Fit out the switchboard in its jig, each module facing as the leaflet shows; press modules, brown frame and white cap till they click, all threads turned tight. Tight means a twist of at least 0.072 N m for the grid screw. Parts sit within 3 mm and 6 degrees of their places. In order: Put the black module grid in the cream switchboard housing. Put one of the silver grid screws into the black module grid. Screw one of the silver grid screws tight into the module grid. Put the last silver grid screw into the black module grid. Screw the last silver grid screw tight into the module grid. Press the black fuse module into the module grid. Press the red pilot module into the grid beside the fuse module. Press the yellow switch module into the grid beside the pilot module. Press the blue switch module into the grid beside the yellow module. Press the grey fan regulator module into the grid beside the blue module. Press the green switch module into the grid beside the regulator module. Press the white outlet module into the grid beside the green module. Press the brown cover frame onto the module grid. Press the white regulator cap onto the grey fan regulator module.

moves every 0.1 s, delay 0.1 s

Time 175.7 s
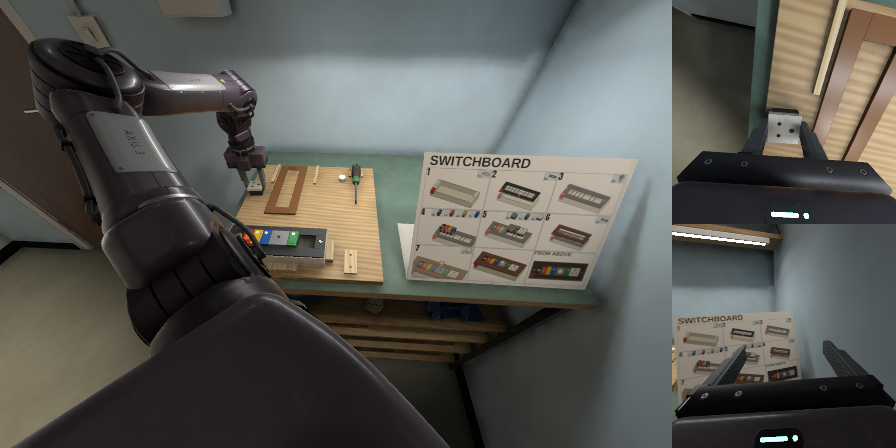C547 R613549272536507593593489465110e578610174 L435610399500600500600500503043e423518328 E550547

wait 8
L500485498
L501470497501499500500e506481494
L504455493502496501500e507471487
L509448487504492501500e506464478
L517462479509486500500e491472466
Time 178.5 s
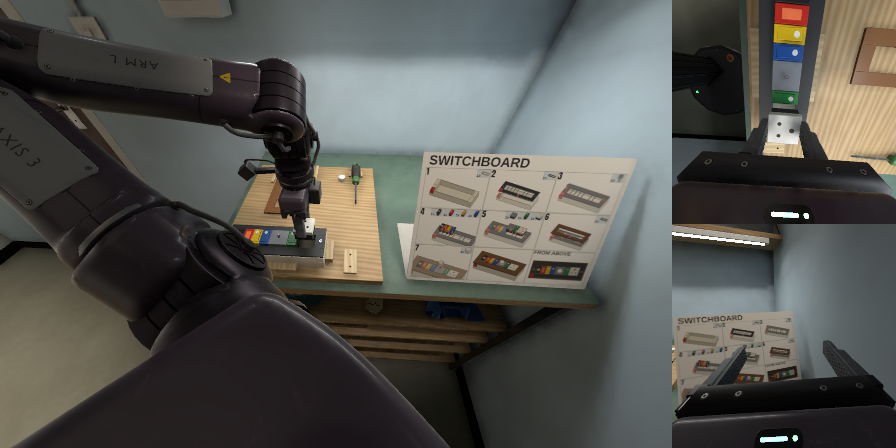C547 R613549272536507593593489465110e578610175 L482592337500600501507499600043e416503306 E550547

L500503499
hold
hold
hold
hold
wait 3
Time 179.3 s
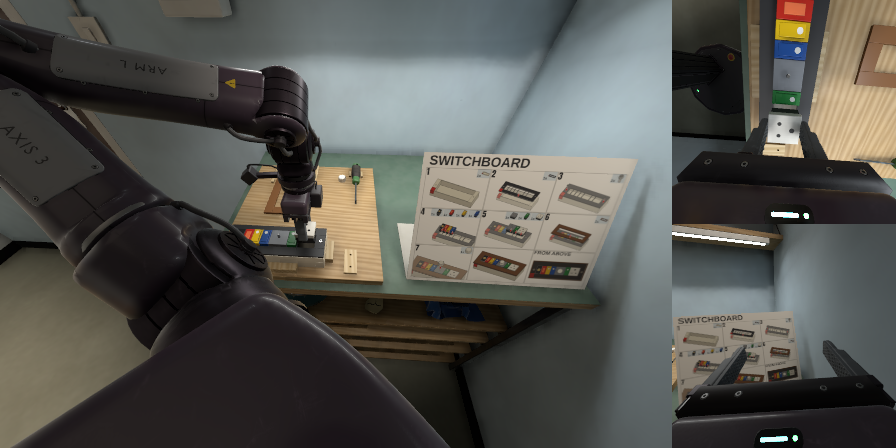C547 R613549272536507593593489465110e578610175 L483593336500600500507500600043e416504308 E550547

L499499499
hold
L499499500
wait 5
L499505498
L499511498
L499511498
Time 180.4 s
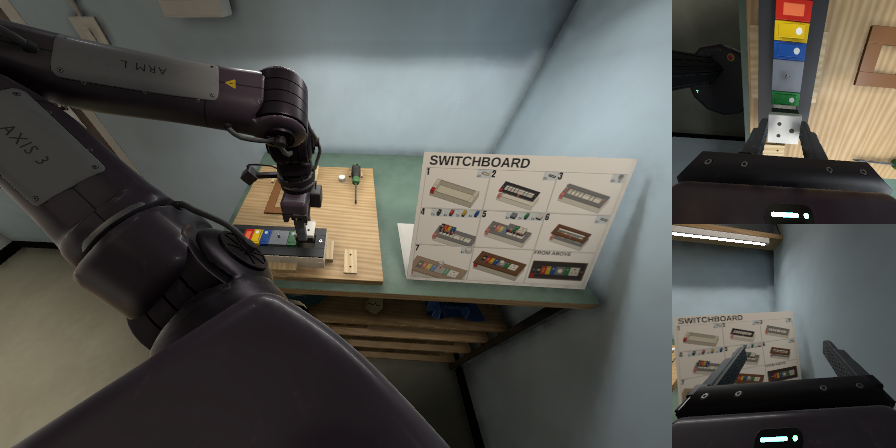C547 R613549272536507593593489465110e578610175 L483594337500600500507500600043e416504308 E550547

L499509499
L500509499
L500510499
L499510499
L499511499
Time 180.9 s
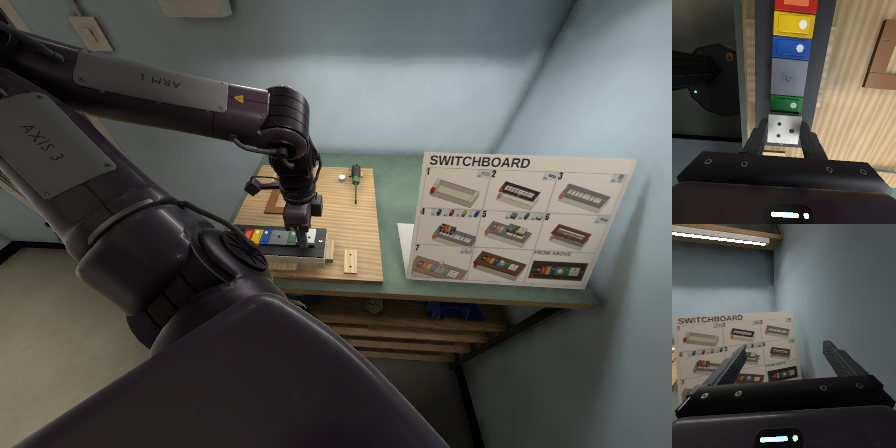C547 R613549272536507593593489465110e579610175 L483601336500600500507500600043e417506311 E550547

L500511499
L500510499
L500510499
hold
L500505499
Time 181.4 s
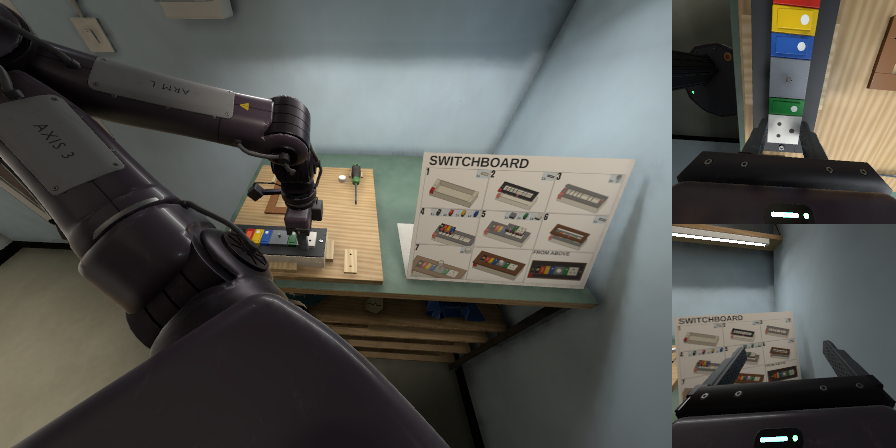C547 R613549272536507593593489465110e578610176 L483604337500600500507500600043e417507314 E550547

L499501499
L500498499
L500496499
hold
hold
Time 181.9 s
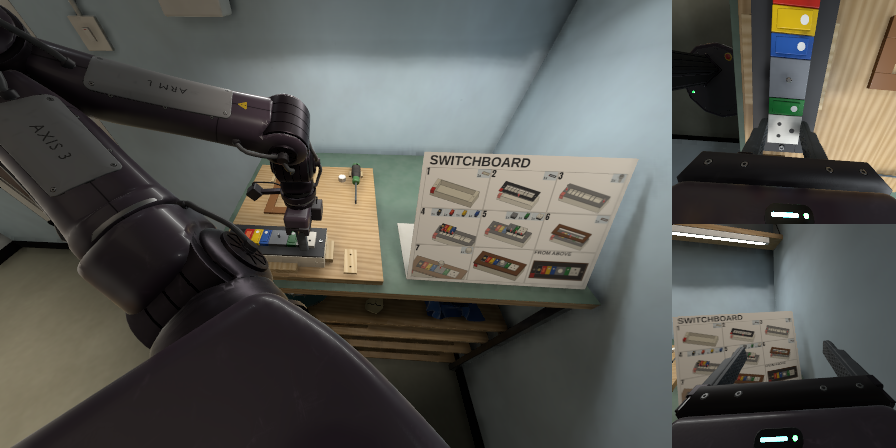C547 R613549272536507593593489465110e579610175 L483603336500600500507500600043e417507312 E550547

hold
hold
L500499498
L500501498500500500512
hold
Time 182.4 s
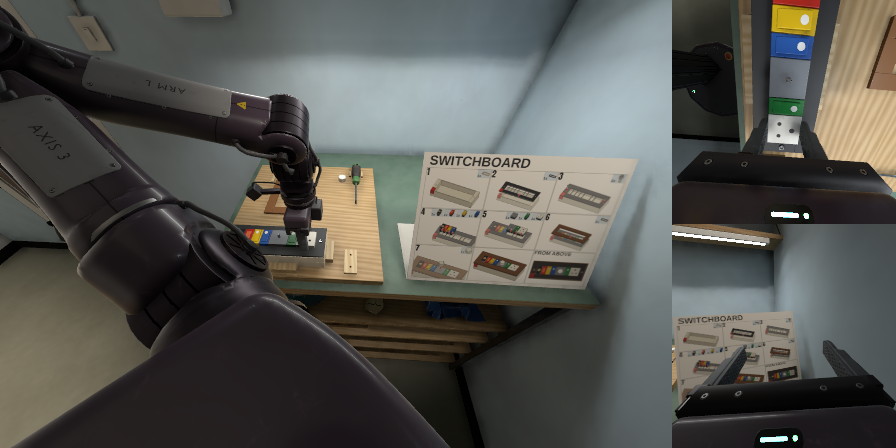C547 R613549272536507593593489465110e579610175 L483603336500600500507500600043e417507312 E550547

L500500499500500500500
hold
L499500499
hold
hold
L499487499500499500500
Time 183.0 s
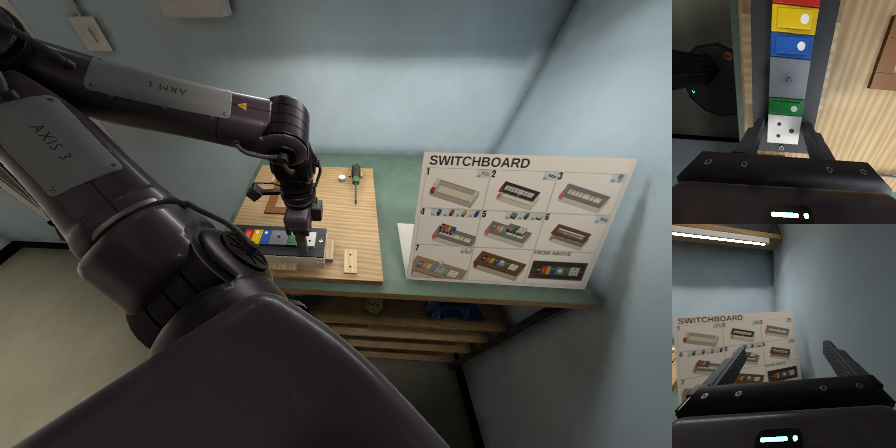C547 R613549272536507593593489465110e578610175 L483603336500600500507500600055e417507312 E550547

L497476503501496500540
L492476520506485499540
L486481538511473497540
L481486552518464494540
L478489560522459492540e492501487
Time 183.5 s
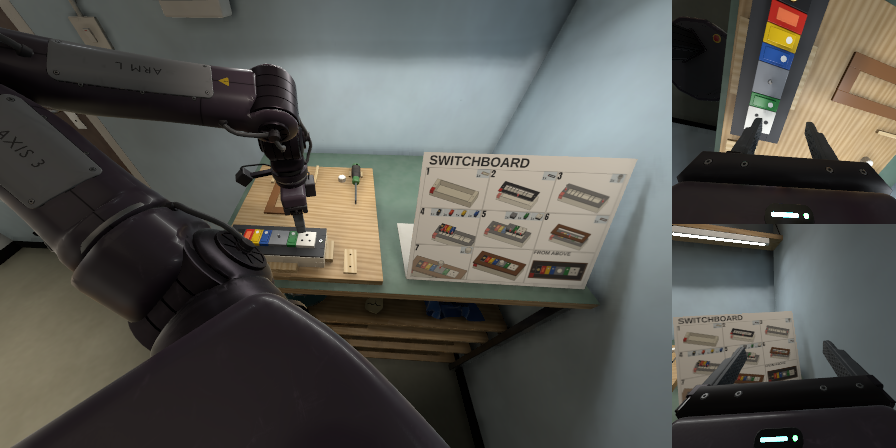C547 R613549272536507593593489465110e578610175 L478593349502599513477488597068e414505306 E550547

L477493559516458491535e498502500
L477497557507458490500
L478503554496459490500
L479507550488461491500
L482508540484466494500
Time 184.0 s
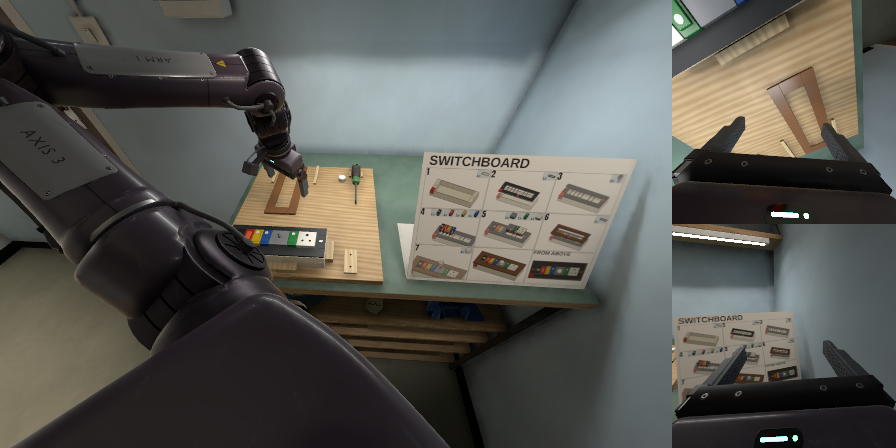C547 R613549272536507593593489465110e578610175 L466592381499597525413487548110e414508310 E550547

L485507530483472496500
L489509521486479497500e527508532
L493513515492485499500e524501521
L496516509497491500500e516500513
L498517503499496500500e509498506
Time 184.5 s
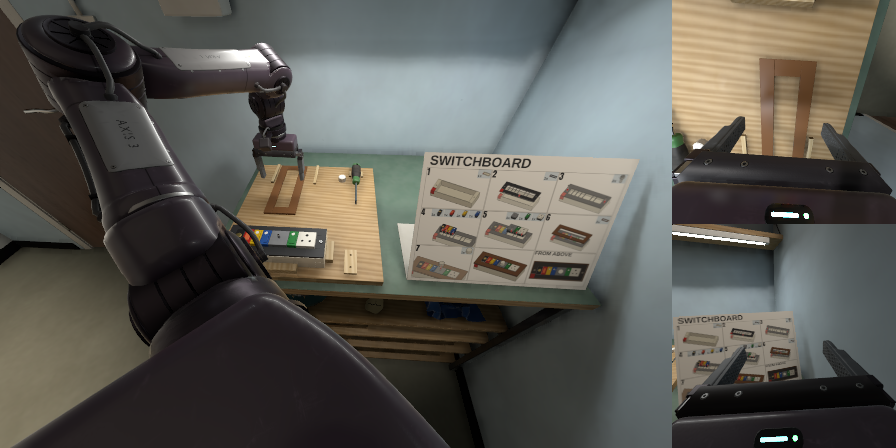C547 R613549271536507593593489465110e578610174 L460598395500600500400500508110e427513328 E550547

L499512500e505498502
Le502500501
hold
L500499498
hold
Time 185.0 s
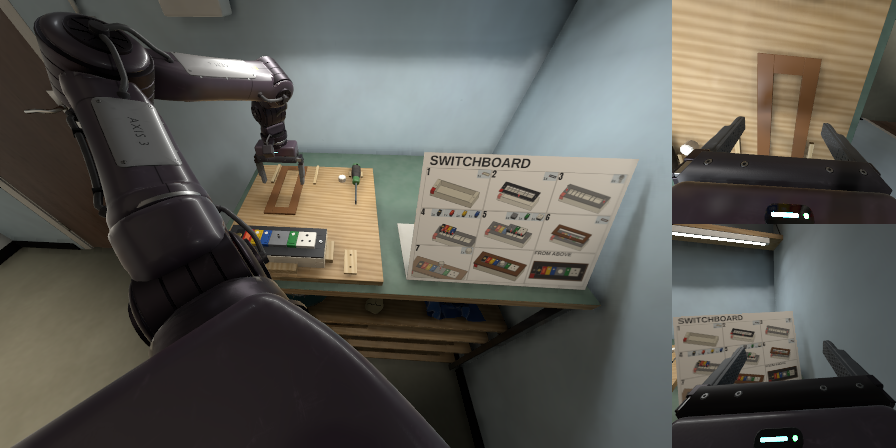C547 R613549272536507593593489465110e578610174 L460603395500600500400500506110e429513330 E550547

hold
hold
hold
hold
hold
hold
L500498498
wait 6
L499508500
L499518501
L499522502
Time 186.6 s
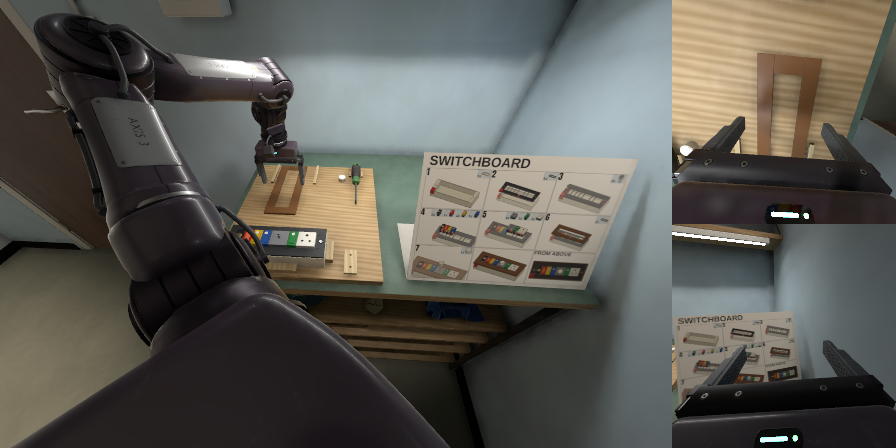C547 R613549272536507593593489465110e578610174 L459604396500600500400500506110e429514330 E550547

L500520502
L500516500
L500511498
L499506498
hold
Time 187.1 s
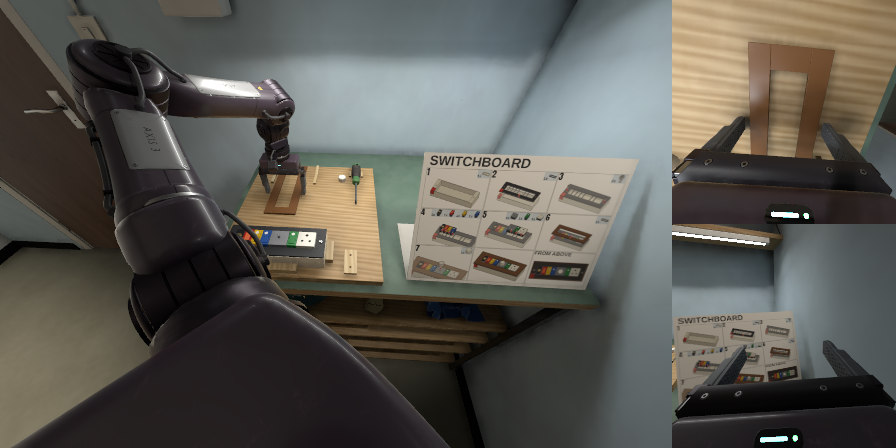C547 R613549271536507593593489465110e578610174 L459614397500600500400500506110e429519333 E550547

hold
L500499498500500500460
L500499498500500500460
L500499498500500500460
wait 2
L499499499501500500460
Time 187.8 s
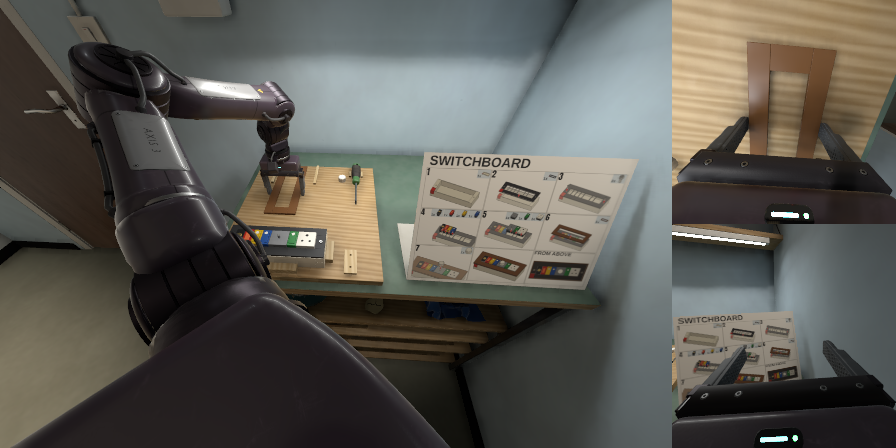C547 R613549272536507593593489465110e578610174 L460615397500600500400500506098e429520333 E550547

L499499499501500500490
L499499499500500500490
L500499499500500500490
hold
L500499498
hold
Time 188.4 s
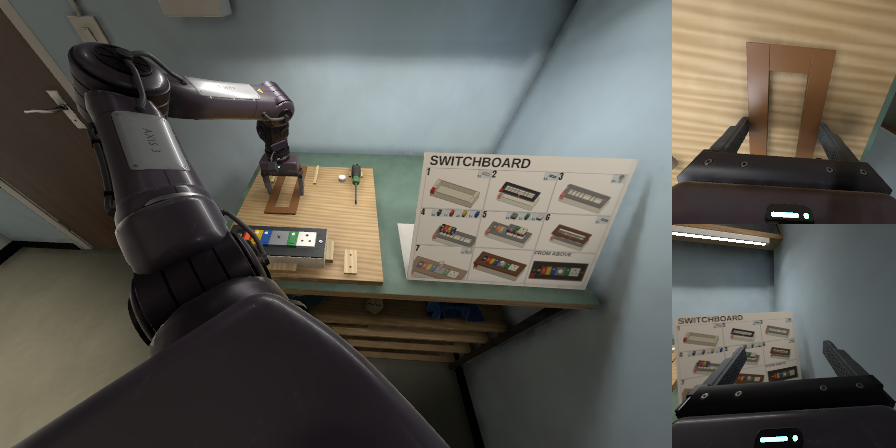C547 R613549272536507593593489465110e578610174 L459615397500600500400500506097e429520333 E550547

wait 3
L500487498
L500473498e503485495
L500458496501502500500e503476489
L499449491503506501500e503468481
L499453481509516503500e494460465
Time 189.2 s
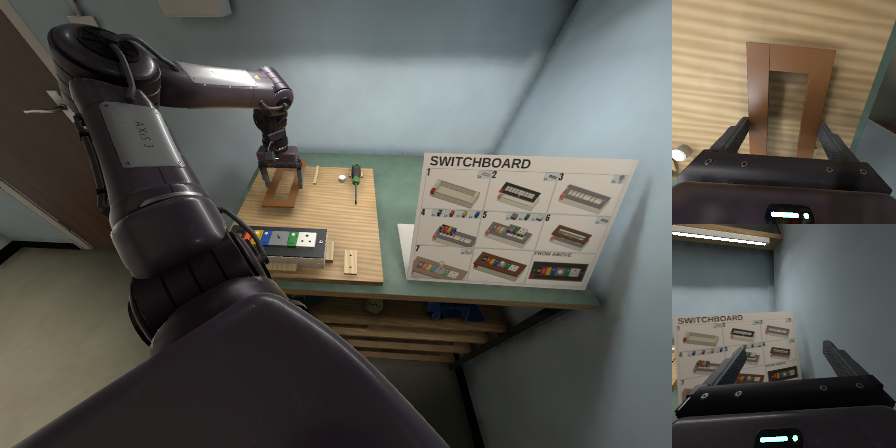C547 R613549271536507593593489465110e578610174 L460605396500600500400500507097e429514330 E550547

L498464471515524504500e481464451
L496471464517528505500e472478444
L496476457515533509500e466497446
L496482450511538512500e462515452
L497491446504540513500e467520461
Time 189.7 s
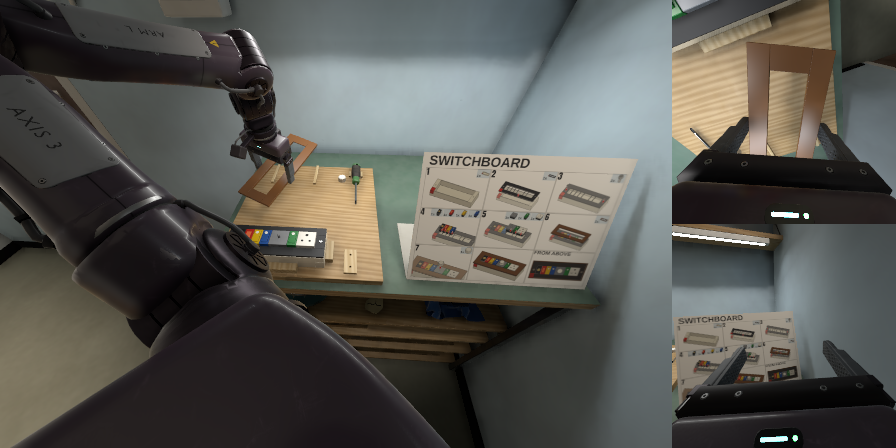C547 R613549272536507593593489465110e579610175 L458585381497596527415484550097e417500303 E550547

L498501444495540513500e482509468
L498514442484540509500e494501479
L498523443478538506500
L499523452480532502500e496507500
L499520462484526500500e493512505
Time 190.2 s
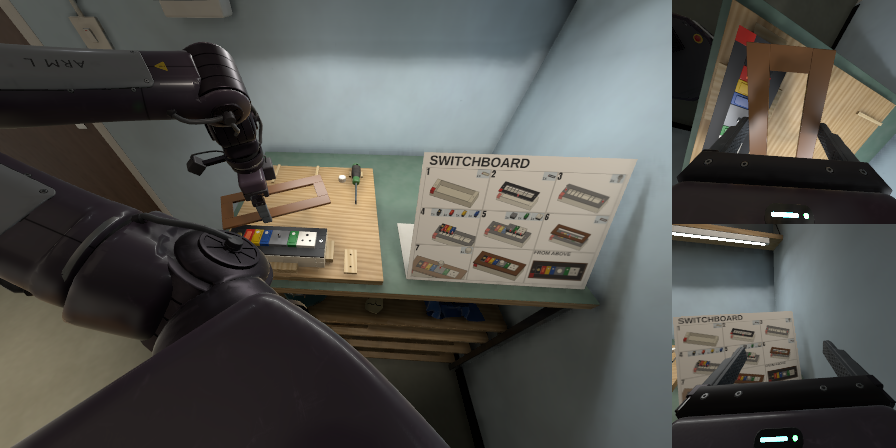C547 R613549272536507593593489465110e578610175 L457589350498599515477485596097e407505287 E550547

L499515474491518500500e495508503
L499510485497510500500
L500505493499504500500
L500501497
hold
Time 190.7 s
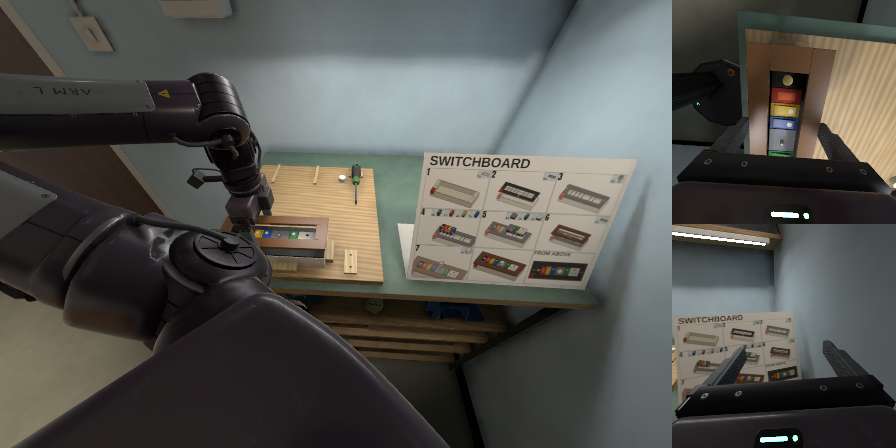C547 R613549272536507593593489465110e578610175 L457597338500600500506500600097e405509287 E550547

L499499499
hold
hold
hold
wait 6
L499506500500501500500
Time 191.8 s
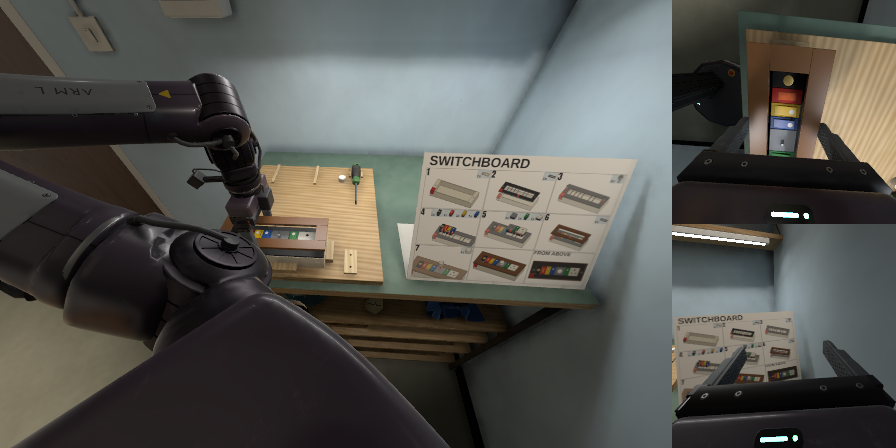C547 R613549272536507593593489465110e578610175 L457597338500600500506500600097e405509287 E550547

L499511500
L500511499
L500509499
L500509499
L499511499
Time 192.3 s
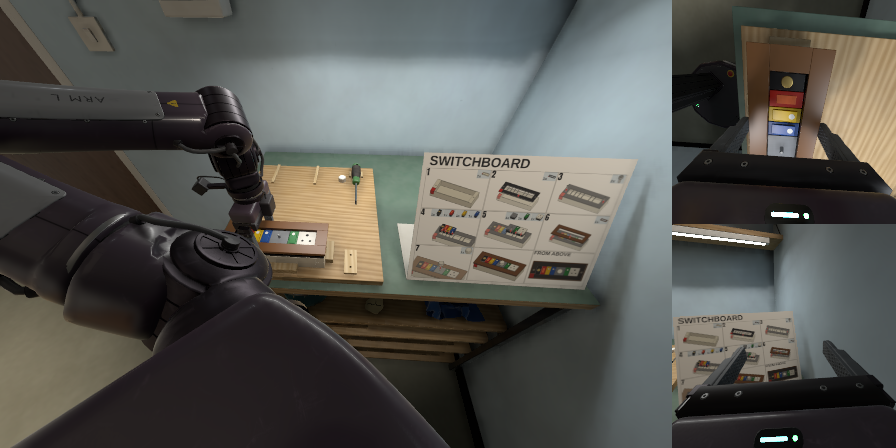C547 R613549272536507593593489465110e578610175 L456601338500600500507500600097e405509289 E550547

L499514499
L499518499
L499518499
hold
L499502499
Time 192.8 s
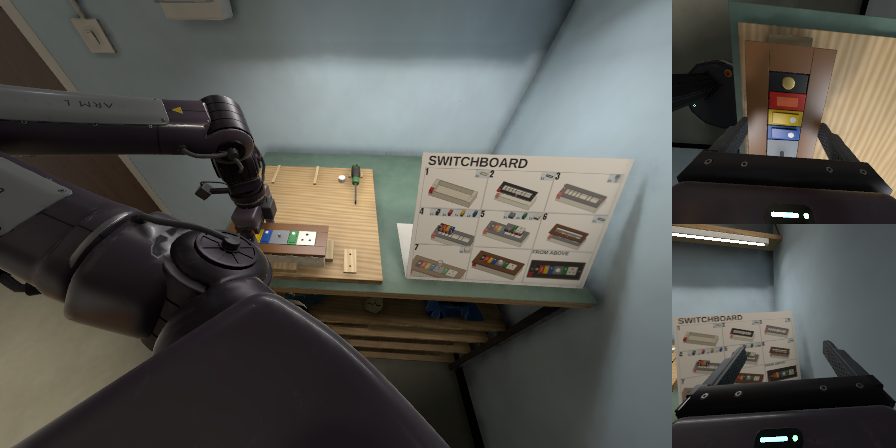C547 R613550272536507593593489465110e578610176 L456605339500600501507499600098e405510291 E550547

L499495499
L499493499
L500492498
hold
hold
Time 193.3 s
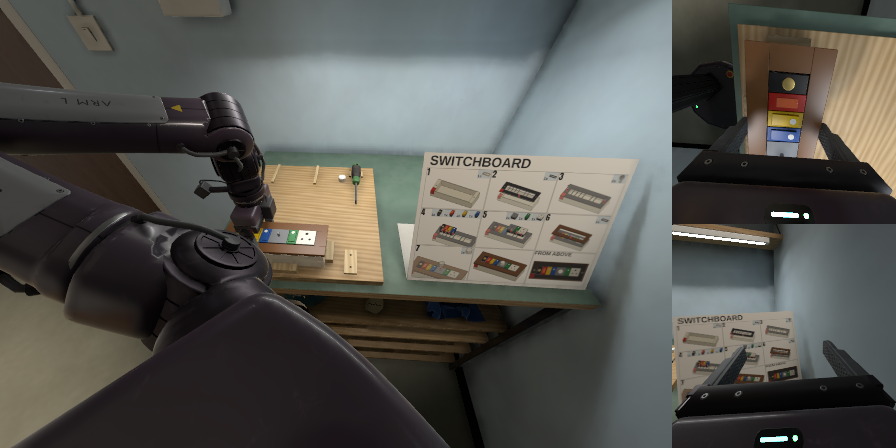C547 R613549272536507593593489465110e579610174 L456603338500600500507500600097e405510289 E550547

L500497498500501500500
hold
hold
hold
L500502498
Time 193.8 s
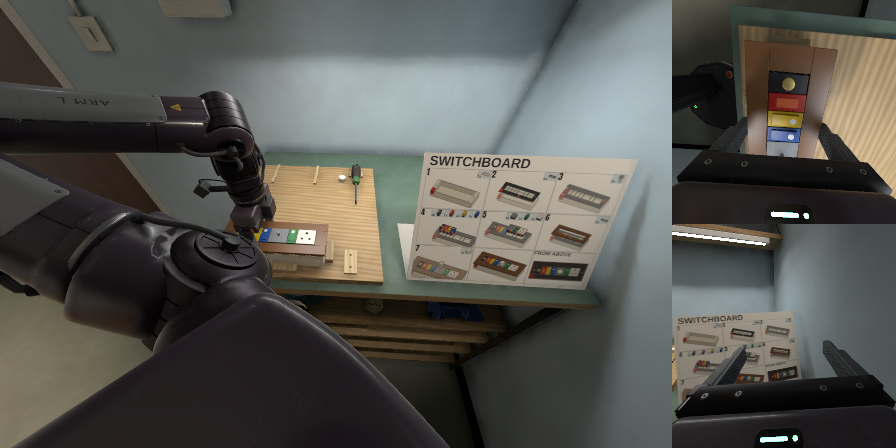C547 R613549272536507593593489465110e578610174 L456603338499600500507500600097e405509289 E550547

L500506498500500499513
L500504497
L500500498499501500500
hold
hold
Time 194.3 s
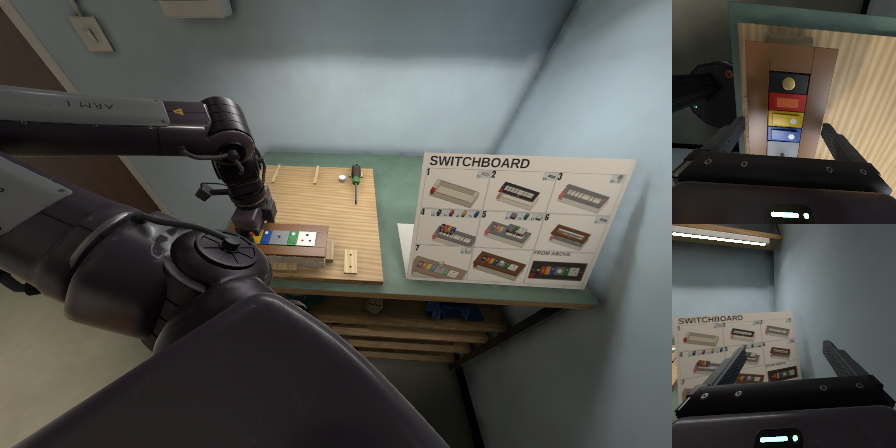C547 R613549272536507593593489465110e578610175 L456605338500600500507500600110e405510291 E550547

hold
hold
L500488499
L502476502501500500460
L511474518504501500460
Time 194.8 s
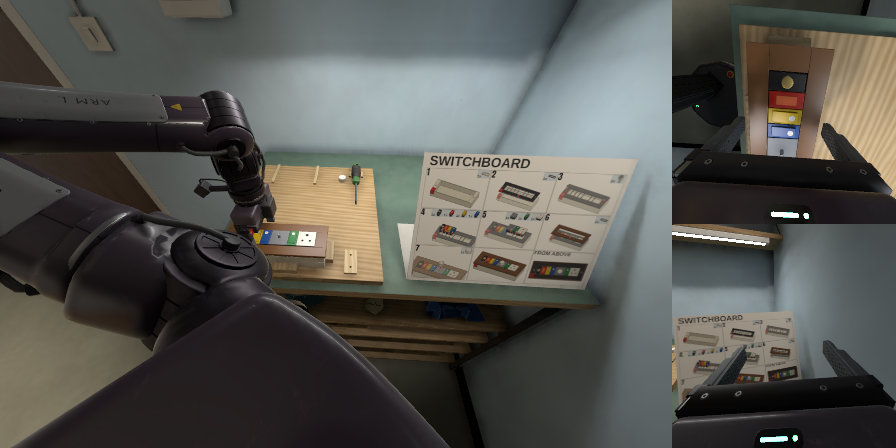C547 R613549272536507593593489465110e578610175 L457601338500600500507500600110e405509290 E550547

L522478535508502501460
L529486547514503500500
L532491553520503499500
L532492553519503498460e514502532
L533493551514504497460e521496532
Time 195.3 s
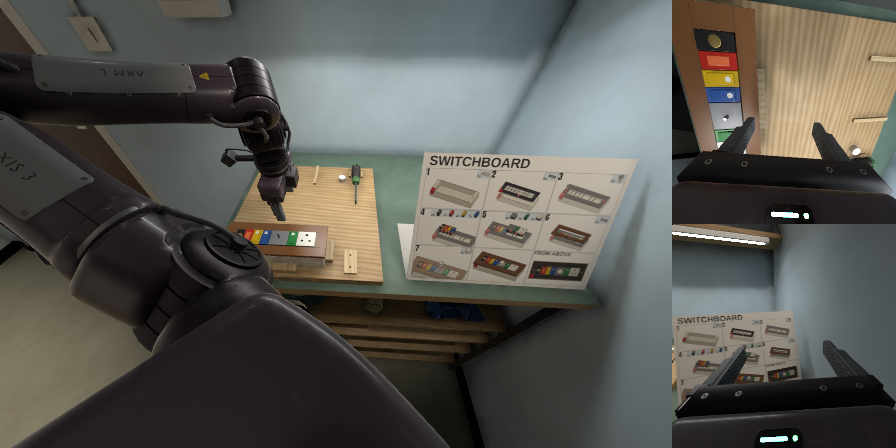C547 R613549272536507593593489465110e578610175 L470592361500597523512477597076e409510302 E550547

L533496551509504498470e525500537
L533499550505504498500e526509542
L531500545501503498500e527511540
L526501540498503499500e531507535
L522502535496503500500e536499528
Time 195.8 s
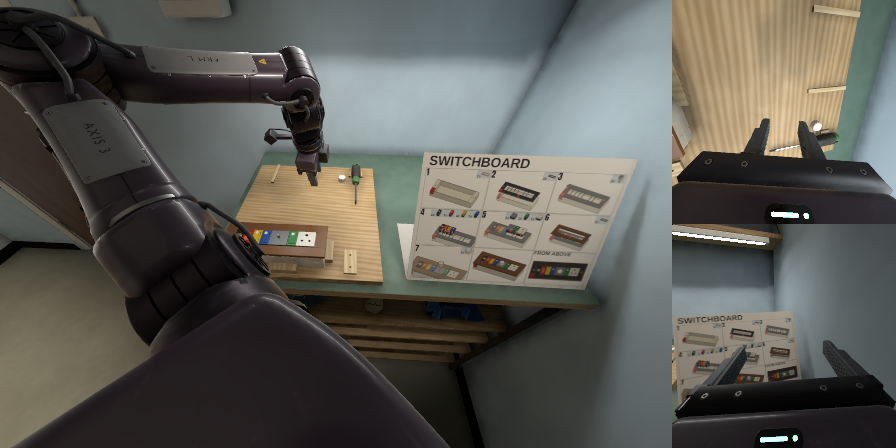C547 R613549272536507593593489465110e578610174 L488591388505595532517468593040e422512323 E550547

L520502529493502501500e544489522
L519502525491502502500e551486520
L519503525489502502500
L519504527488502503500
L520505528487502503500
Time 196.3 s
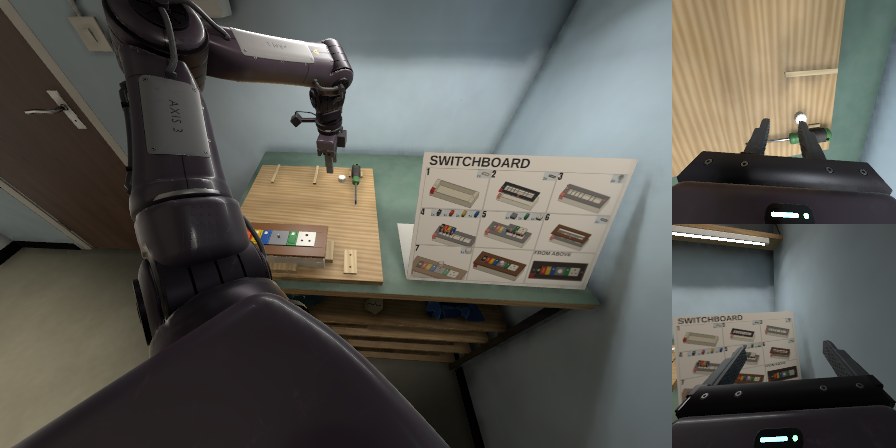C547 R613549272536507593593489465110e578610174 L499593405503599514521486597040e447507336 E550547

L519508524489502502500
L514513517494502501500
L507516509498501500500
L501516502
L499511499
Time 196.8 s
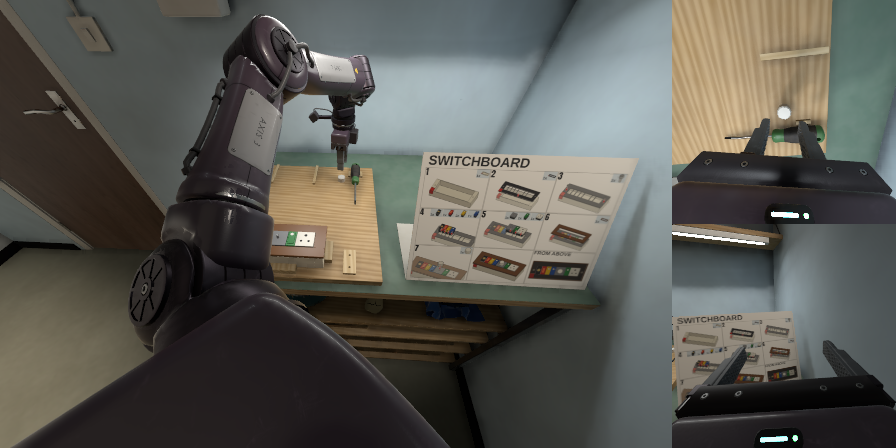C547 R612549271536507593593489465110e578610174 L506601415500600500524500597040e476515342 E550547

hold
hold
hold
hold
hold
hold
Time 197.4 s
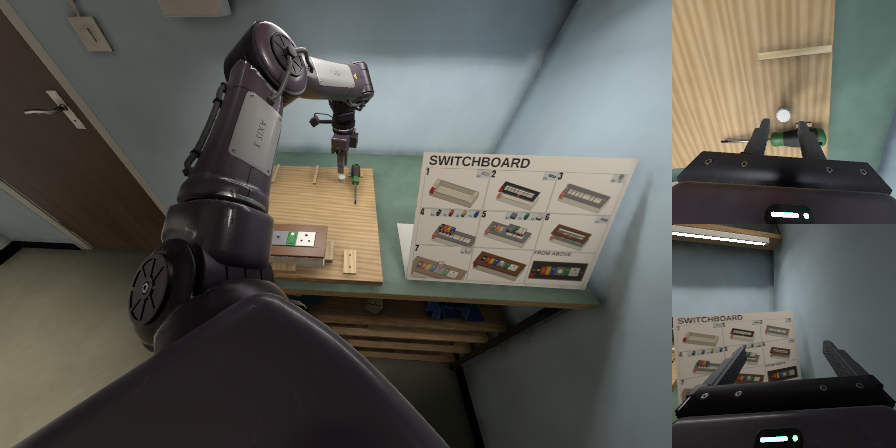C547 R612549271536507593593489465110e578610174 L507603415500600500524500597040e475516343 E550547

hold
L499498498
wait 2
L499500498
L499508498
L500515498500499501500
L499518498
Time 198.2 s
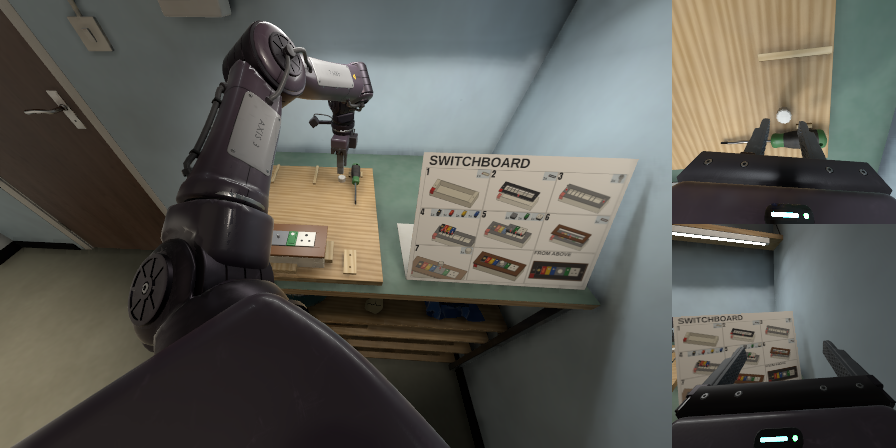C547 R612549271536507593593489465110e578610174 L506604415500600500524500597040e475517344 E550547

L500517499
L499514499
L499510498
L500505498
L500501498
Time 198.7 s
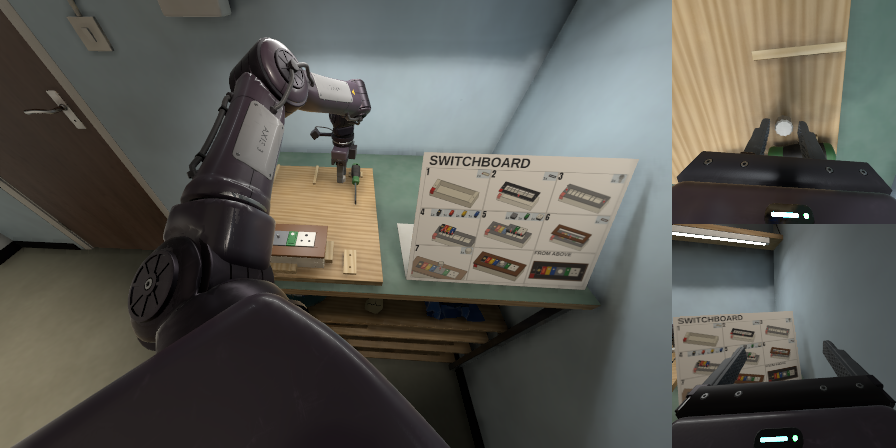C547 R612549271536507593593489465110e578610174 L506613415499600500523500597040e475521345 E550547

hold
L500498498500500500460
hold
L499499499
hold
hold
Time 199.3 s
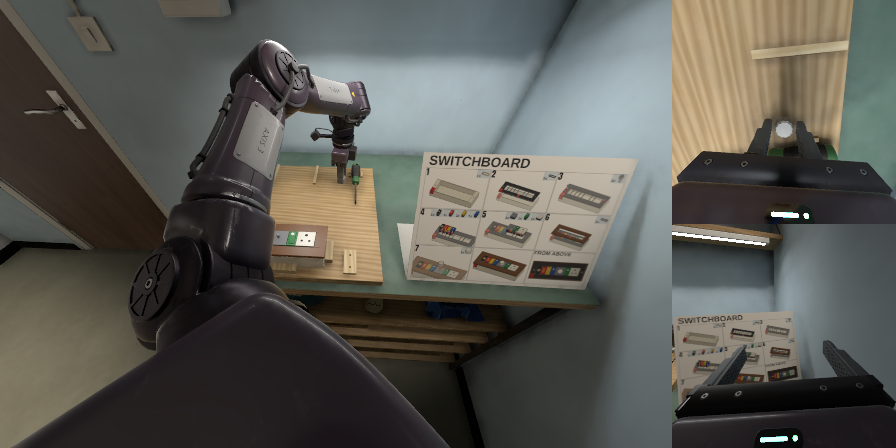C547 R612549271536507593593489465110e578610174 L506614415499600500523500597028e475521345 E550547

hold
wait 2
L500486498
L500471497
L498456493501499500500
L493451487503499499500
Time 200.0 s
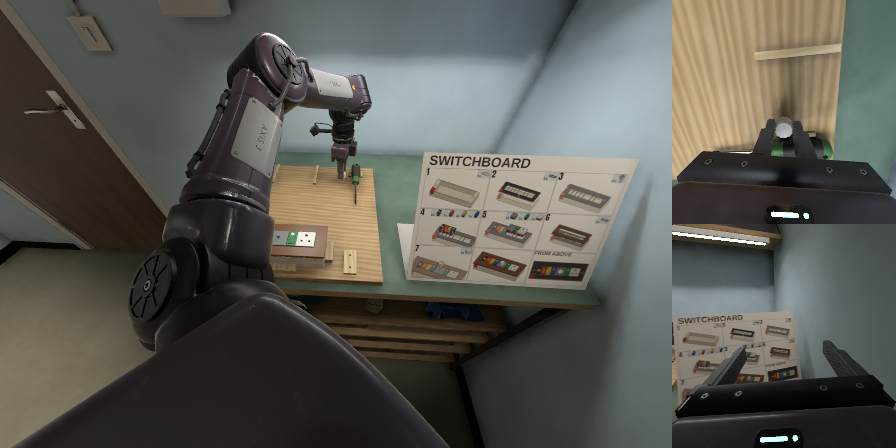C547 R612549271536507593593489465110e578610174 L506608414500600500524500597025e475518344 E550547

L486463478507498498500
L481482471511498497500e433488487
L482490468514498496500
L484493469513498497500
L486495470511498498500
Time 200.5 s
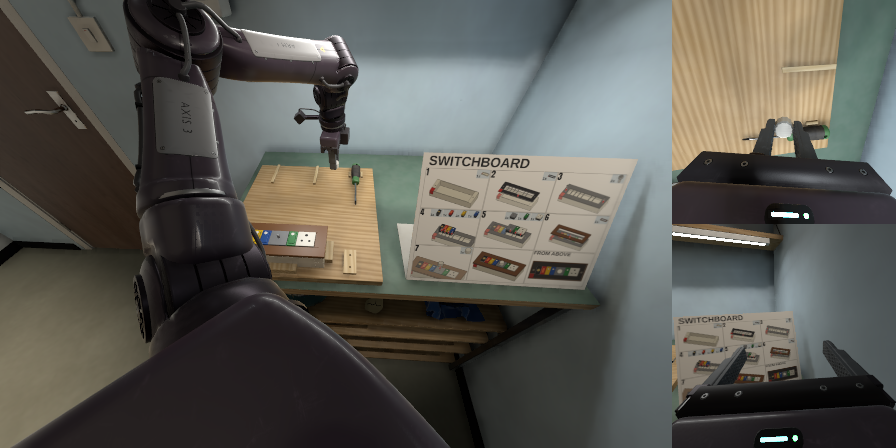C547 R612549271536507593593489465110e578610174 L499592403504598517520483596025e446509336 E550547

L486495471510499498500e460511483
L484495466508499499500e467497475
L477496455504497500500e473481464
L472498446500496500500e474480459
L470499442497497501500e474488460
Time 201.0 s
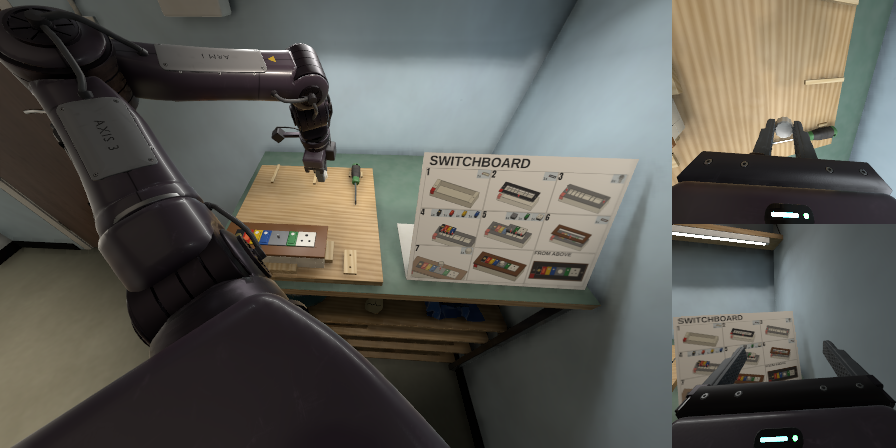C547 R613549272536507593593489465110e578610174 L490590384506594533515466593025e424510322 E550547

L470501442493497502500e478492463
L470504441486497503500
L471505442481497503500
L473504445480497502500
L477503452483497501500
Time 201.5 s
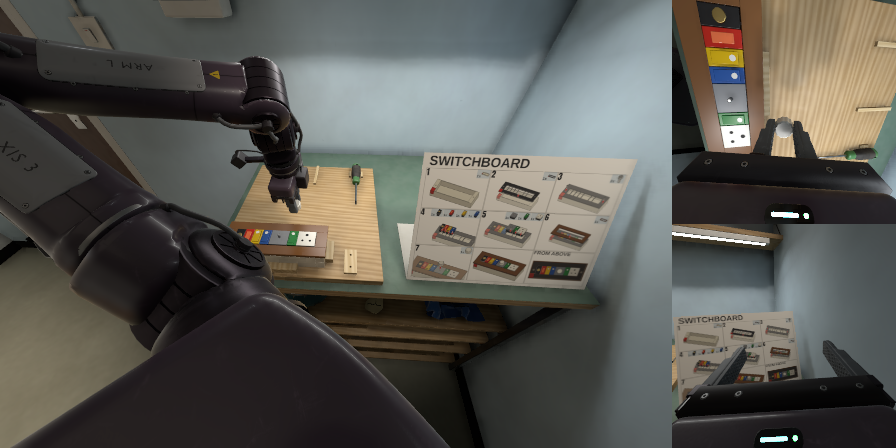C547 R613549272536507593593489465110e578610175 L474592353501599516510483598025e412506302 E550547

L484502466490498501500e492504485
L490501480e493505490
L496500491498500500500
L499500497499500500500
hold
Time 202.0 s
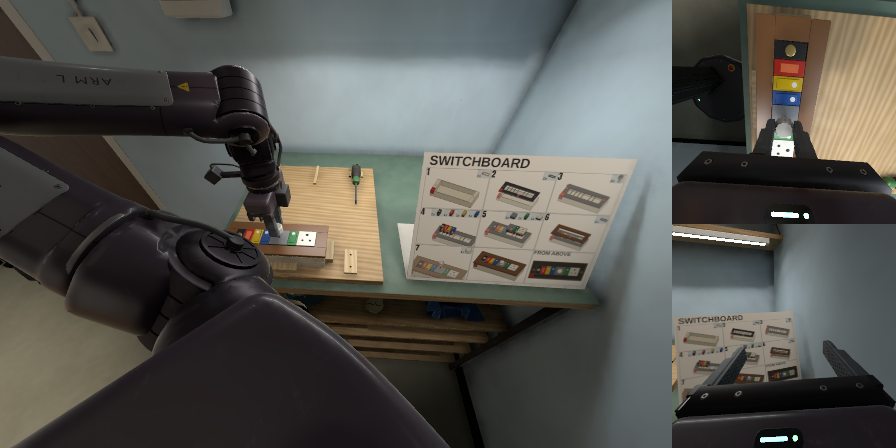C547 R613549272536507593593489465110e579610175 L466594337500600500507500600025e408507293 E550547

hold
hold
hold
L499499499
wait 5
L500500500
hold
